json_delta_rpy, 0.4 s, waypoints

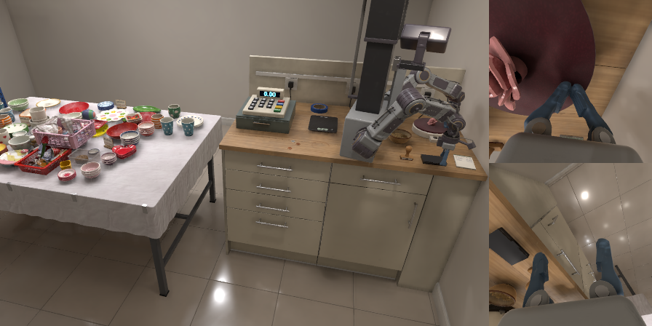R 363 -64 271, 0 0 -100, 0 -100 0, 72. L 391 491 201, 1 0 -100, 100 8 1, 0. Base. Camera 181 -1668 1084, -38 76 -52, 89 45 0

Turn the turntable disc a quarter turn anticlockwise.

{"right": {"position": {"x": -0.9, "y": -0.3, "z": -0.1}}, "left": {"position": {"x": -13.9, "y": 0.4, "z": 68.3}, "rotation": {"roll": 0.0, "pitch": 0.1, "yaw": 0.0}, "grip": 0.56}, "base": {"forward": -0.1, "left": -0.3, "turn_left": 0.0}}
